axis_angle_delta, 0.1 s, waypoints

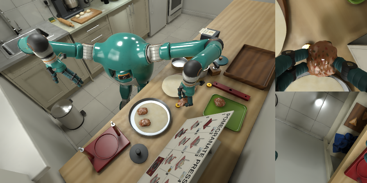R 406 -182 1157, 0 0 -100, 0 100 0, 126, tips 0 -75 146, 12 74 147, -12 74 147. L 341 428 1004, -1 0 -100, 91 42 -1, 36, tips 0 27 145, 12 -26 146, -12 -26 147. Base. Camera 806 350 1658, -59 -23 -78, -21 97 -12

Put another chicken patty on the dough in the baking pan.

right position: 0.0 0.0 0.0; rotation: -0.76 0.64 -0.09 0.3
left position: 1.1 -7.4 -0.9; rotation: -0.92 0.25 0.31 0.4; gripper: 3.3; thumb: 0.0 -0.1 0.0; index: 0.0 0.1 0.0; middle: 0.0 0.2 0.0
base: 0.0 0.0 0.0
